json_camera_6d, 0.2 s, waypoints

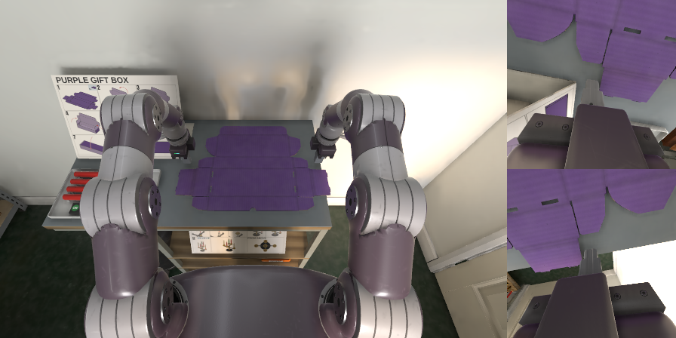R 238 -36 915, 0 52 85, -1 -85 52, 0. L -244 -34 914, -1 52 85, 0 85 -52, 0. Base. Head 0 55. Camera 768, 0 -57 -82
{"right": {"position": [0.238, -0.036, 0.915], "rotation": [-1.000, 0.005, -0.006, -0.008, -0.854, 0.521], "gripper": 0.000}, "left": {"position": [-0.244, -0.034, 0.914], "rotation": [1.000, 0.007, 0.002, -0.005, 0.852, -0.524], "gripper": 0.000}, "base": [0.000, 0.000, 0.000], "head": [0.001, 0.960]}

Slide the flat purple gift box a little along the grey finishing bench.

{"right": {"position": [0.238, -0.017, 0.934], "rotation": [-1.000, 0.005, -0.006, -0.008, -0.854, 0.521], "gripper": 0.000}, "left": {"position": [-0.242, -0.019, 0.934], "rotation": [1.000, 0.006, 0.002, -0.004, 0.852, -0.524], "gripper": 0.000}, "base": [0.000, 0.000, 0.000], "head": [0.001, 0.962]}
